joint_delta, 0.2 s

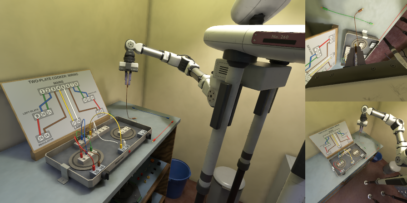R joints 18 103 -79 80 120 -100 -81, 704 263 259, -27 16 -95, -51 -86 0, 7. Torso joints 672. Base. Camera -227 710 539, 77 -53 -35, -54 -84 9

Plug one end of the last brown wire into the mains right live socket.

R476452489504527534520493 B500500500
